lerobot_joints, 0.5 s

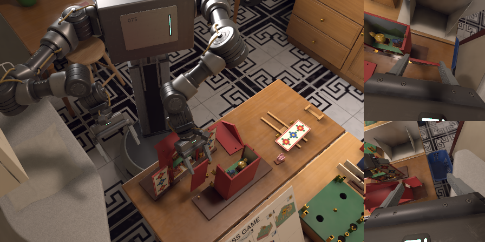R joints 87 45 -76 133 -80 -35 -28, 542 -207 340, 67 24 -71, 34 -94 0, 110. L joints 105 -6 -122 86 -71 -15 27, 625 50 254, 54 19 -82, 40 -91 5, 74. Torso joints 822. Base. Camera 1151 -151 1314, -56 15 -82, 27 96 -1
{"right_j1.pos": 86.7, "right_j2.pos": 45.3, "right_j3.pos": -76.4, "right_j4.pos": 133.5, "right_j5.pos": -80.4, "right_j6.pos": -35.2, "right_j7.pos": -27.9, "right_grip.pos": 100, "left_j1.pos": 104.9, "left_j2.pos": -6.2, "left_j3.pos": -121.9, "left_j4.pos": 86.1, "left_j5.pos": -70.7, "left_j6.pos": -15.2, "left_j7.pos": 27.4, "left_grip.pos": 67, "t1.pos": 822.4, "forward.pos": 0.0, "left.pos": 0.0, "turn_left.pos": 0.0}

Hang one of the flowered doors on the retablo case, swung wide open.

{"right_j1.pos": 86.5, "right_j2.pos": 45.6, "right_j3.pos": -76.3, "right_j4.pos": 133.5, "right_j5.pos": -80.2, "right_j6.pos": -35.2, "right_j7.pos": -28.1, "right_grip.pos": 100, "left_j1.pos": 101.4, "left_j2.pos": -6.5, "left_j3.pos": -122.7, "left_j4.pos": 81.6, "left_j5.pos": -70.1, "left_j6.pos": -16.9, "left_j7.pos": 21.7, "left_grip.pos": 59, "t1.pos": 822.8, "forward.pos": 0.0, "left.pos": 0.0, "turn_left.pos": 0.0}
